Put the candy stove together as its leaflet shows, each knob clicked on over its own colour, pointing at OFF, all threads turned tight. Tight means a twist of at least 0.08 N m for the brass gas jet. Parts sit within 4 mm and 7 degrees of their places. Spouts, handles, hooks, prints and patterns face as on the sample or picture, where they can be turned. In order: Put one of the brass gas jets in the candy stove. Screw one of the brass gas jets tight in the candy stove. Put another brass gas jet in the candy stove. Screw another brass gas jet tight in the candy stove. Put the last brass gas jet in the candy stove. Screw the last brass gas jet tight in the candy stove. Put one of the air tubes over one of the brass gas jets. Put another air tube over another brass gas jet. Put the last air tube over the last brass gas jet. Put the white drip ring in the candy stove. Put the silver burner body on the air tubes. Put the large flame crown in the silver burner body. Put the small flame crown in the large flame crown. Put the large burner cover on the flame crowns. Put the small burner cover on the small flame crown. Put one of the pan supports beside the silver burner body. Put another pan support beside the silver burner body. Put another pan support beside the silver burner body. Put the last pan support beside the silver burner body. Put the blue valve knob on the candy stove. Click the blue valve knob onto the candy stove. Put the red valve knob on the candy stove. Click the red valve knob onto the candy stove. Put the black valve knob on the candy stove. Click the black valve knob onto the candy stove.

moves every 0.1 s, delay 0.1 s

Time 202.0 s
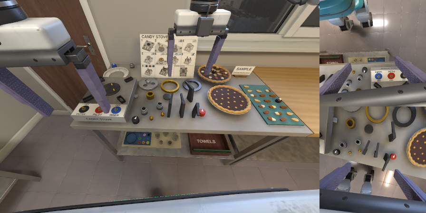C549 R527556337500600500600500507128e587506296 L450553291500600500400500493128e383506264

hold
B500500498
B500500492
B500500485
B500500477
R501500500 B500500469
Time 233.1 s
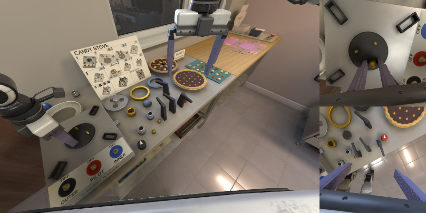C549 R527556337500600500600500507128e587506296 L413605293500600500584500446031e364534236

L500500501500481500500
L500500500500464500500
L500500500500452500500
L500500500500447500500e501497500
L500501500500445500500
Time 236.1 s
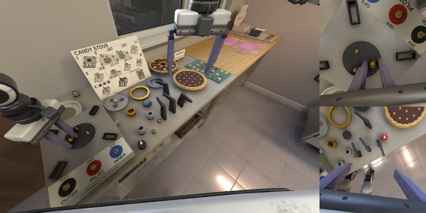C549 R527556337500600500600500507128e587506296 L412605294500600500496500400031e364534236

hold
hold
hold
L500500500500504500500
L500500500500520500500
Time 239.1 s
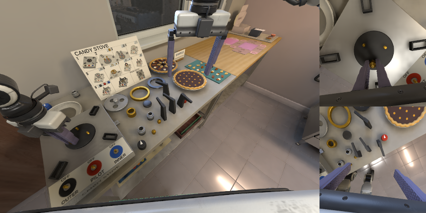C549 R527556337500600500600500507128e587506296 L413606294500600500598500482018e364535236

L500501500500524500500
L500500500500508500500
hold
hold
L500500501500500500513
hold
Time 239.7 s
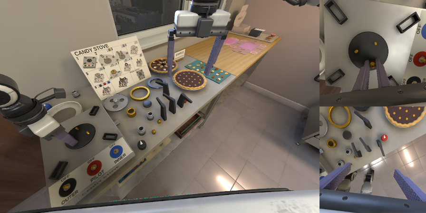C549 R527557337500600500600500507128e587506296 L413606294500600500584500446018e364535236

hold
hold
L500500499500490500500
L500500499500472500500
L500500500500457500500
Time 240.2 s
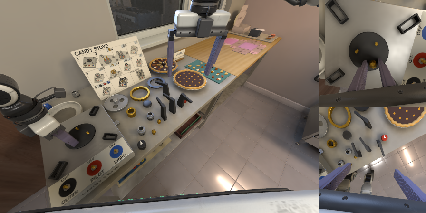C549 R527556337500600500600500507128e587506296 L413606294500600500587500451031e364535236

L500500500500449500500
Re500500499 L500501500500446500500e500497500
L500501500500445500500
L500499500500445500500
L500500500500445500500
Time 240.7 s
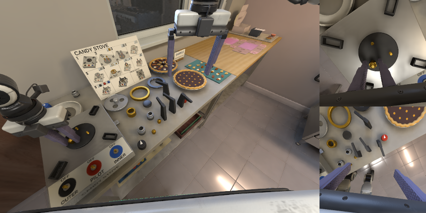C549 R527556337500600500600500507128e587506296 L413605294500600500591500541031e364534236

L500500500500445500500
L500500500500445500500
L500500500500444500500
L500500500499444500500e501497501
L500500500499445500500
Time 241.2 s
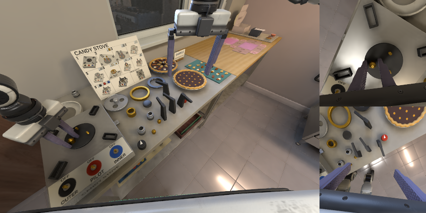C549 R527556337500600500600500507128e587506296 L413605294500600500510500599031e364535236

L500500500500445500500
L500500500500445500500
L500500500500445500500
L500500500500445500500
L500500500500445500500e501498500
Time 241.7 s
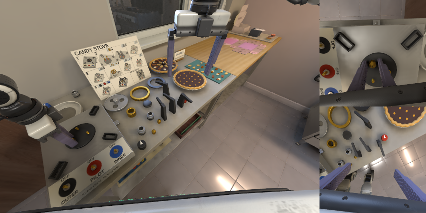C549 R527556337500600500600500507128e587506296 L413605294500600500419500559031e364534236

L500500500500445500500
L500500500500445500500
L500500500500445500500
L500500500500445500500
L500500500500445500500
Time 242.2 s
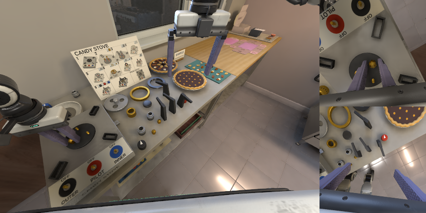C549 R527556337500600500600500507128e587506296 L412606294500600500408500460031e364535236

Re500500499 L500500500500445500500e500497500
L500500500500448500500
L500500500500454500500
L500500500500468499500
L500500500500485499500
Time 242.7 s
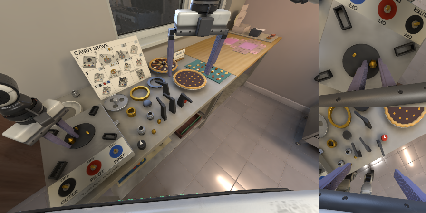C549 R527556337500600500600500507128e587505296 L412605294499600500482500402031e364534236

L500500500500496500500
hold
L500500500500501500469
hold
hold
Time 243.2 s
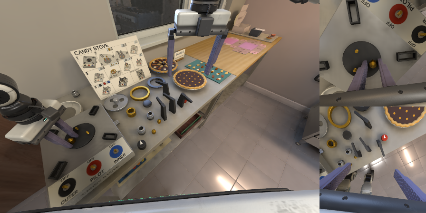C549 R527556337500600500600500507128e587505296 L412605294500600500495500400031e364534236

hold
hold
hold
hold
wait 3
L500500500500518500500
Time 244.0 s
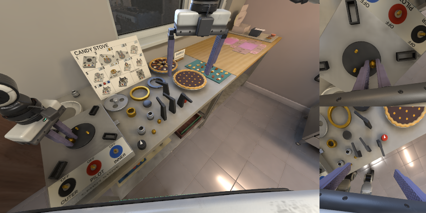C549 R527556337500600500600500507128e587505296 L412605294500600500495500400018e364534236

L500500500500537500500
L500500500500548500500
L500500500500552500500
L500500500500554500500e501498500
L500500500500554500500
